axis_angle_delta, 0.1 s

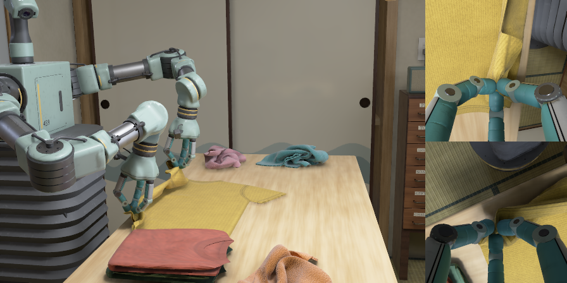R 403 -190 870, -26 0 -96, 79 58 -21, 3, tips 0 -10 144, 8 5 143, -8 4 143. L 450 114 909, -19 0 -98, -85 -49 17, 1, tips 0 10 144, 7 -4 144, -7 -4 143. Base. Camera 850 -1367 1290, -19 96 -20, 98 19 -3

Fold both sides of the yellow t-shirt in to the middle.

right position: 0.8 0.0 -0.7; rotation: -0.11 0.80 -0.59 3.4; gripper: 0.9; thumb: 0.0 1.8 -1.1; index: -2.2 -1.3 -1.6; middle: 2.1 -1.2 -1.5
left position: 1.9 -0.1 -1.8; rotation: -0.12 0.99 0.01 1.4; gripper: 1.2; thumb: 0.0 -1.6 -1.0; index: -2.2 1.2 -1.7; middle: 2.2 1.2 -1.7
base: 0.0 0.0 0.0
